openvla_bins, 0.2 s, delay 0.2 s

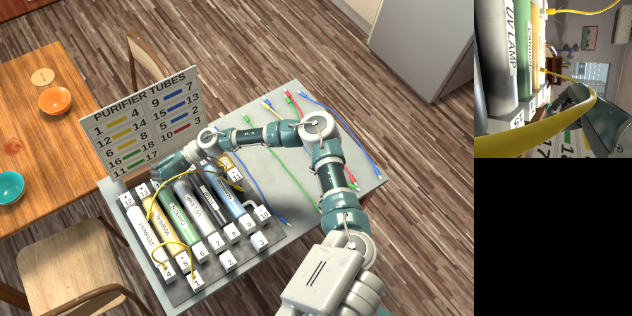R -253 51 1352, -73 7 68, -46 69 -56, 0, tips 14 41 123, 18 51 125, 6 43 68, -10 40 61, -21 40 55. Base. Camera 2092, -1 -50 -87

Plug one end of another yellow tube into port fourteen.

133 115 114 128 128 128 39 128 127 128 128 129 128 128 128 128 128 128 129 128 128 129 128 128 128
